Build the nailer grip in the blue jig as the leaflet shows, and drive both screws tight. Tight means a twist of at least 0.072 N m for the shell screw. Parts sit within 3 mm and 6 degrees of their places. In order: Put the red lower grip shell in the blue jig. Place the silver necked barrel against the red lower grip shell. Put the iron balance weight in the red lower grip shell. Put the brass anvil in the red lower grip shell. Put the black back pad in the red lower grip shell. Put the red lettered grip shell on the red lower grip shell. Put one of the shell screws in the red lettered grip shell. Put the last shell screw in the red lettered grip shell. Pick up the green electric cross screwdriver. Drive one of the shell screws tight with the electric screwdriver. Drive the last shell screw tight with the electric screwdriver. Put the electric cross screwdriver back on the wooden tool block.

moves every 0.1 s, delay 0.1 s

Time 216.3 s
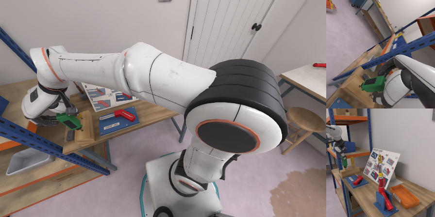C551 R393601322484594530410498457063t521525676i533609678m509609678r486558586l469557577e524529277

Rr500500503l500500502
Rr500500503l500500503
hold
Rr500500502
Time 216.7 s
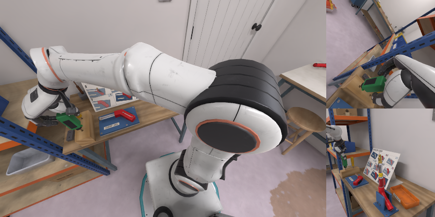C551 R393601322484594530410498457064t521523676i533609678m509609678r486557593l469556583e524529277

hold
Rl501499501
R501494500
R501484500
R501474500
R501468500
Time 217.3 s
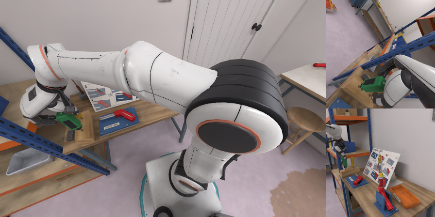C551 R393598322484594530410498457064t521523676i533609678m509609678r486557594l470555585e525529277

R501469500
R501473500
R501481500
R501491500
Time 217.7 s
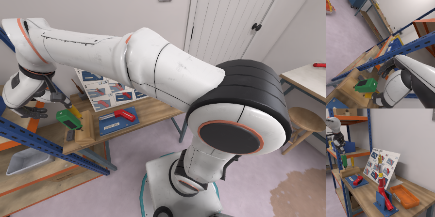C551 R393586322484594530410498457064t521523676i533609678m509609678r486557594l470555585e525529276

hold
hold
hold
hold
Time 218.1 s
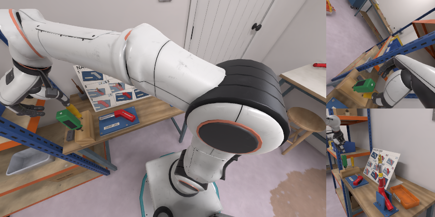C551 R393584322484594530410498457064t521523676i533609678m509609678r486557594l470555585e525529277

hold
hold
hold
hold
